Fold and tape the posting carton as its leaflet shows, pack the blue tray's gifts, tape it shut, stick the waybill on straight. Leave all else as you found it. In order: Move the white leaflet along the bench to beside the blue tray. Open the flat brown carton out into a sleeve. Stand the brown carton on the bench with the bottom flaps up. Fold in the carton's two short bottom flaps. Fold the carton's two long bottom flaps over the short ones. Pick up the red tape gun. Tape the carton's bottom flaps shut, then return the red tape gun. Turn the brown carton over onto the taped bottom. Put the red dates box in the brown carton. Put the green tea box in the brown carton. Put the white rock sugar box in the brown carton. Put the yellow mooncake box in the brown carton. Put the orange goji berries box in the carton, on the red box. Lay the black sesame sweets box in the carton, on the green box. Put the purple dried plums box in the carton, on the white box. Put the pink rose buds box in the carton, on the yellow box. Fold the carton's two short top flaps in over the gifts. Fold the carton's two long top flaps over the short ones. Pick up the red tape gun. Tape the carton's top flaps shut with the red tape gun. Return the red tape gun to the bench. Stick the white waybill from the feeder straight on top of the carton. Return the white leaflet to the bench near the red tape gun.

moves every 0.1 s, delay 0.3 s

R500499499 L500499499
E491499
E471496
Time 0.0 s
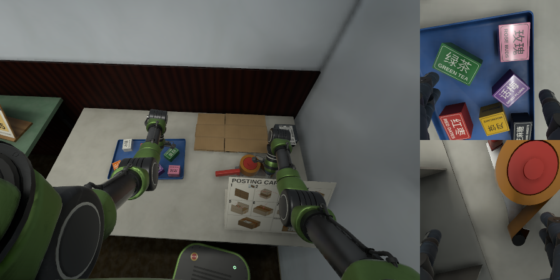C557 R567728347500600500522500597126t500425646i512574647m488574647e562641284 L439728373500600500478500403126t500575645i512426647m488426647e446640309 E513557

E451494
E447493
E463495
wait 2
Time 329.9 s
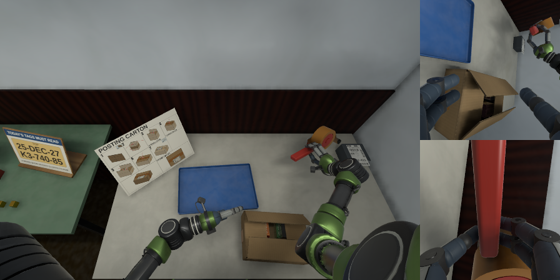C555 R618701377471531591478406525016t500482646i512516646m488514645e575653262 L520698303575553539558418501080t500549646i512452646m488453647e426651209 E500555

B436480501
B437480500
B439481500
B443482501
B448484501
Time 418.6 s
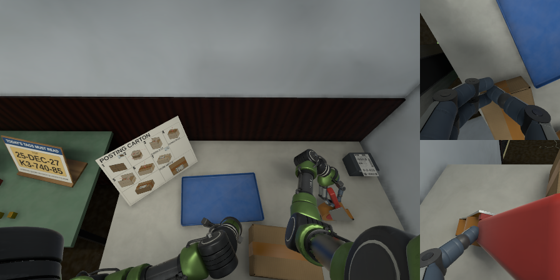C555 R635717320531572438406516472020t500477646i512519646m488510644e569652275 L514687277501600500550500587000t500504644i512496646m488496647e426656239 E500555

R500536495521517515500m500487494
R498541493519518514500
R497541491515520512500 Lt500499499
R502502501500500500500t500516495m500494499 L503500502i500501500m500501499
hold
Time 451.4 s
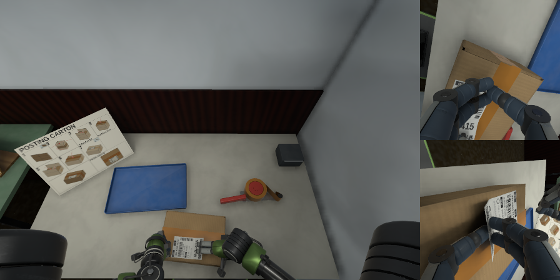C555 R492723274426567508433426507000t500493645i512507647m488507646e586649220 L460717278503597526475475594000t500504644i512496646m488496646e384635235 E500555

L509516499
L504516499
L502513500
hold
L501505500
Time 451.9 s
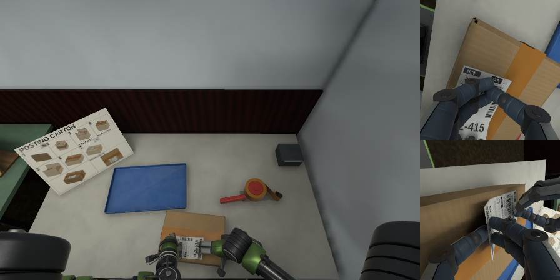C555 R492723275426567508433426507000t500493645i512507647m488507646e586649220 L467724277502597526475475594000t500504644i512496646m488496646e390640240 E500555

Lt500494498i500502500m500504499
Lt500486493i500507497m500509495
Lt500479488i500513494m500515492
hold
hold
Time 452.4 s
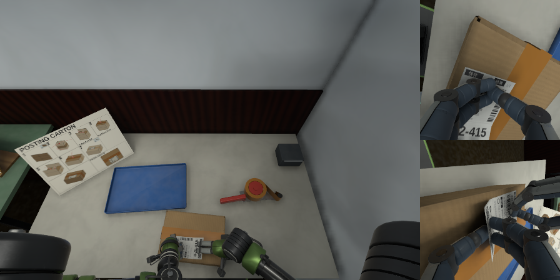C555 R492723275426567508433426507000t500493645i512507647m488507646e586649220 L467725277502597526475475594000t500505645i512498644m488498646e392641241 E500555

Rt500503499i500496498m500497499 L501497500t500482490
Rt500501500i500499500m500499500 L503491500
Rt500498500i500502500m500502500 L512489499
Rt500497500i500503500m500503500 L521491497
Rt500496500i500504500m500504500 L527497497
Rt500491500i500508500m500508500 L526503497
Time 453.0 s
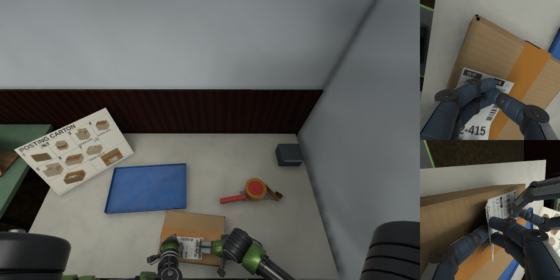C555 R492723275426567508433426507000t500493646i512507647m488508646e586649220 L467724277502597526475476594000t500502643i512499645m488499645e392641240 E500555

Rt500490500m500506500 L519509498
Rt500491499 L509513499
L502511499
Rt500496500 Lt500489494i500508496m500509496
Lt500484490i500511494m500513493
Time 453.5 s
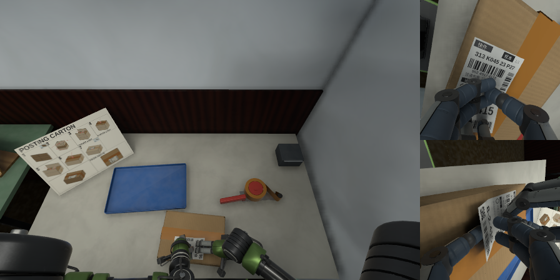C555 R492723275426567508433426507015t500483645i512515647m488515646e586649220 L477724276502597526475476594000t500501643i512499645m488499645e399646243 E500555

Rt500498501 Lt500483490i500512494m500514493
hold
R501500499t500498501
R500495499t500498501
R498489499
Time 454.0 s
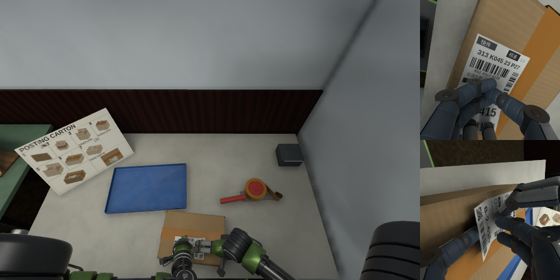C555 R492723275426567508433426507017t500481644i512516647m488516646e586649220 L478725276502596526475475594000t500502643i512500644m488499645e400647243 E500555

R497485500t500500501
R498483500500500501500
R500481500500500502500t500503500
R502478499500500503500t500505499
R505476499501500505500t500507498
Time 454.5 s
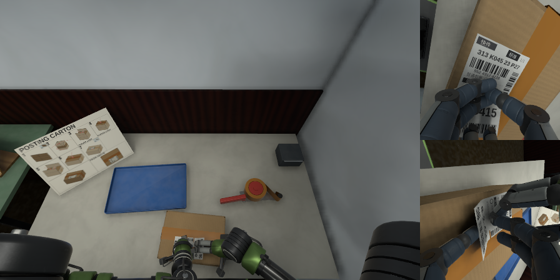C555 R491719275426567508433426507020t500478647i512516647m488516646e587649220 L478725276502596526475475594000t500502643i512500644m488499645e400647243 E500555

R507475499501500506500t500508497
R512475499501500508500t500509496
R520478498501500509500t500509496
R530483497501500510500 Lm500509495
R537487496501500511500t500507497
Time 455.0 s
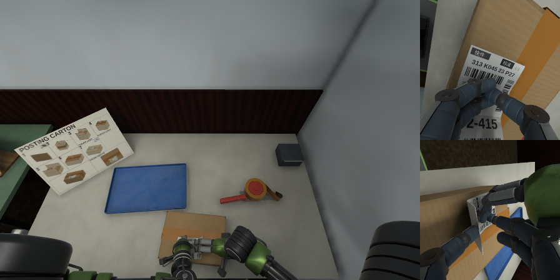C555 R491711275423563508437422506021t500478647i512516647m488516646e588648217 L478725276503596526475475594000t500502643i512499644m488502644e400646244 E500555

R538489496501500510500 Lm500511494
R535491496501500509500t500507498
R530494497501500508500
R520496499t500500501
R510499499501500503500t500498501
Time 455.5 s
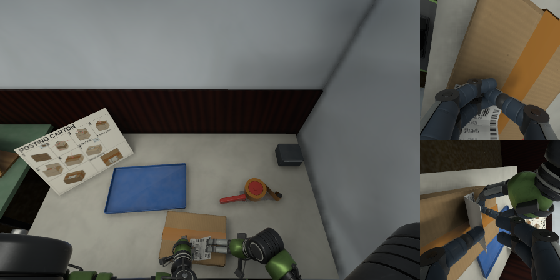C555 R503704273414551508449414505013t500486644i512516647m488516646e580640195 L478726276503597526475475594000t500501642i512500644m488501644e400647244 E500555

R503500500t500497501
Rt500497501
Rt500497501
Rt500497501
hold
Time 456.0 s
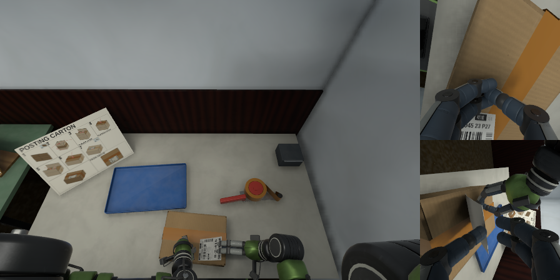C555 R512702273411544509456410504012t500487644i512516647m488516646e558637186 L478726276503597526475475594000t500501642i512500644m488501644e400647244 E500555

hold
Rt500499500
Rt500499500
Ri500494500m500495500 L498500501t500488493i500508496m500508495
L498496501t500504500i500493501m500493500
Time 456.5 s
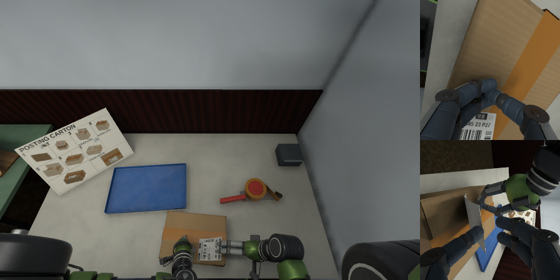C555 R512702273411544509456410504016t500483645i512516647m488516646e558637186 L478726276503597526475475594000t500501642i512500644m488501644e400647244 E500555

Ri500494500 L498491500t500519503i500479503m500481502
Ri500494499m500495500 L499487500t500525503i500474502m500475502
R500499500i500494499m500495500 L498486500499501500500
R500499500i500495500m500495500 L496485501t500515501i500486501m500484501
R499498500500500501500m500495500 L493485502497502501500t500508500i500493500
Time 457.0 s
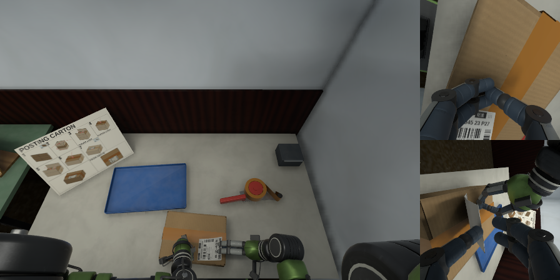C555 R512702273411544509456410504011t500482645i512510647m488511646e558637186 L477724276502597526475476594004t500511644i512489646m488491645e399646243 E500555

R498497500500500502500t500503499i500499499m500499499 L489484503495503501500
R497496501500500503500t500506498i500498498m500498498 L485484505493504501500
R497496501500500504500 L481483505492505501500
R496495501500500504500t500504499i500498499m500498499 L478483506491506502500
R496495501501499504500m500499500 L477483506490507502500
